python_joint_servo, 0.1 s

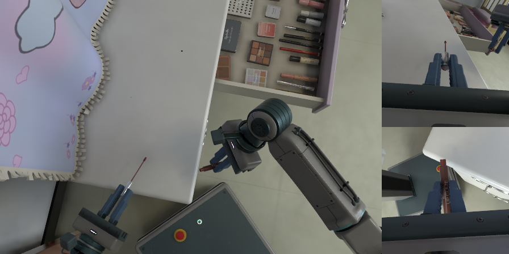R joints -15 11 109 46 -95 -67, 331 -179 809, -7 58 -81, 95 -22 -24, 12. L joints -18 -3 95 80 -62 97, 399 39 833, 43 -88 -21, -84 -47 25, 12. Torso joints 873. Camera 330 -101 1657, 13 -9 -99, -56 -83 0
right.servo_j([-0.264, 0.186, 1.897, 0.799, -1.652, -1.167])
right.gripper.move(0.012)
left.servo_j([-0.315, -0.045, 1.662, 1.402, -1.090, 1.687])
left.gripper.move(0.012)
torso.move(0.873)

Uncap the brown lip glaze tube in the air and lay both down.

right.servo_j([-0.255, 0.364, 1.839, 0.890, -1.524, -1.086])
right.gripper.move(0.000)
left.servo_j([-0.273, -0.097, 1.466, 1.625, -0.989, 1.222])
left.gripper.move(0.000)
